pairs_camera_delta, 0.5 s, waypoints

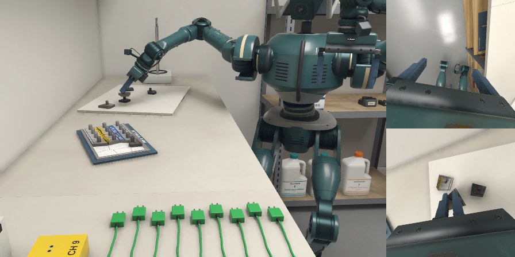R -293 -165 1468, -64 71 29, 8 -31 95, 10. L 383 -118 882, 0 95 31, -94 -11 33, 110. Base. Camera 391, 0 -95 -31

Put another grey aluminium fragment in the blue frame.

R: position x=+6 y=+50 z=-151 rotation rx=-0.1 ry=-31.4 rz=-10.2 grip=-10 | L: position x=+0 y=+1 z=+0 | base forward=+0 left=+0 turn_left=+0.0
